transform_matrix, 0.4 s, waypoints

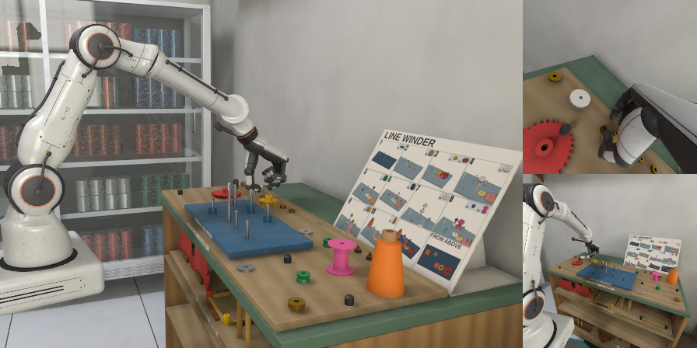R 726 21 38, -1 0 -100, 100 0 -1, 13, tips 25 42 155, 25 91 156, 9 61 105, -14 57 94, -30 56 85. Base. Camera -91 -1173 389, 55 81 -20, 83 -56 2
matrix: 0.000 1.000 -0.011 0.726 1.000 0.000 -0.003 0.021 -0.003 -0.011 -1.000 0.038; gripper: 0.013; thumb: 0.025 0.042 0.155; index: 0.025 0.091 0.156; middle: 0.009 0.061 0.105; ring: -0.014 0.057 0.094; little: -0.030 0.056 0.085
base: 0.000 0.000 0.000

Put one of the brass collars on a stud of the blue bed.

matrix: 0.000 1.000 -0.006 0.726 1.000 0.000 -0.003 0.021 -0.003 -0.006 -1.000 0.008; index: 0.025 0.092 0.156; middle: 0.009 0.062 0.106
